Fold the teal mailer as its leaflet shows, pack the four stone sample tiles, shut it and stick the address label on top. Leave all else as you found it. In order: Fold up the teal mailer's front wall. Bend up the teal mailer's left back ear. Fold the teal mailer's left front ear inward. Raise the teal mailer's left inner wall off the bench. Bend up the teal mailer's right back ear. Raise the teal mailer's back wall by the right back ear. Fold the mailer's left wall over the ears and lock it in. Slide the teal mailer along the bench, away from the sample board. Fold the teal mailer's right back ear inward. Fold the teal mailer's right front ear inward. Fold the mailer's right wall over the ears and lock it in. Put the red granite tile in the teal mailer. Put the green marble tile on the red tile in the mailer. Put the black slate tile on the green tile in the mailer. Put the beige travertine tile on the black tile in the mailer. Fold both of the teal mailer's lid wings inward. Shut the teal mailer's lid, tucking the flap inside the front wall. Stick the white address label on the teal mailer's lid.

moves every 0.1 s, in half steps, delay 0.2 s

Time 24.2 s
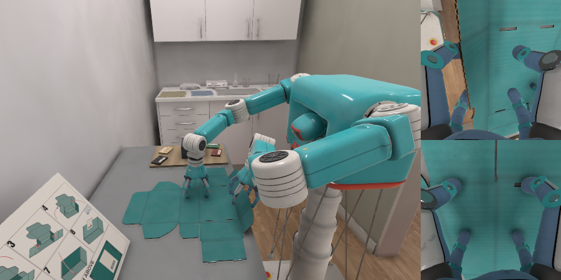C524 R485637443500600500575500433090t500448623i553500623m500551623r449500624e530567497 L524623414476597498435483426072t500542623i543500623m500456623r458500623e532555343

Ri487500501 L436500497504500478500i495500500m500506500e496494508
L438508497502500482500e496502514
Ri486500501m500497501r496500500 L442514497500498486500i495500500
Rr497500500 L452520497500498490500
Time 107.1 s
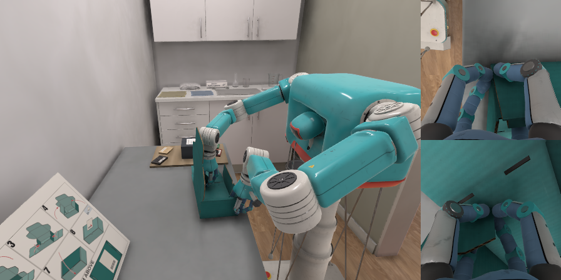C524 R497629450492600498539501408008t500487620i513500620m500508622r490500623e531571516 L524634411478598502447490416008t500514620i505500618m500493619r490500618e538566338

R516440492490488514500t500485502m500514501r486500501 Lt500485491i483500487m500518486r517501489
R516452476484488514500t500497501m500507501 Lt500483489i481500484m500521483r520501486
R513464458476488514500t500504501i502500501 Lt500482488i479500483m500522482r521501485
R511472446470488516500 Lr521501485
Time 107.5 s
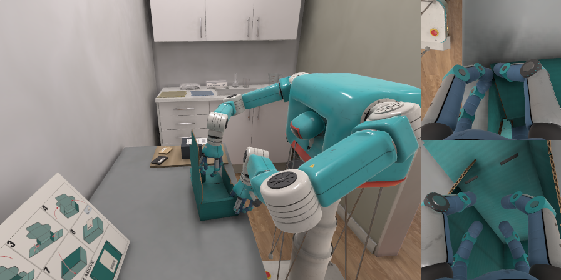C524 R500616448482598490547499412044t500468623i526500623m500526623r474500623e530566522 L525634411479598502447490416007t500514620i505500618m500493619r489500619e538566338

R509480440468488516500i501500500m500501500 Lr521501485
R509486438468490514500t500501500 Lr521501485
R507492438468490514500 Lt500483489r521502485
R507498440470490514500 Lr521502485
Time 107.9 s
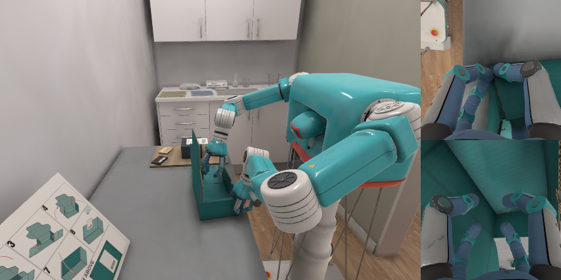C524 R501612435474590466555485418042t500472624i527500623m500527623r473500623e532570523 L525634411479598502447490416007t500514620i505500618m500493619r489500619e538566338

R505504442472490514500 Lr521502485
R503510444474490512500 Lr521502485
R503514444474490512500 Lr521502485
R501516444474492512500 Lr521502485
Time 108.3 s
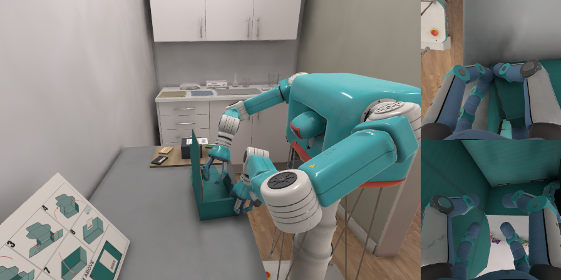C524 R502613421469578446563474427042t500472623i527500623m500527623r473500623e535577520 L525634411479598502447490416007t500514620i505500618m500493619r489500619e538566338

R501516444474492512500 Lt500485490i482500486m500519485r518502488
R503516448476492512500 Lt500489494i488500491m500513491r512502493
R502508468484496508500 Lr512502493
R502500490494498502500 Lr513502493
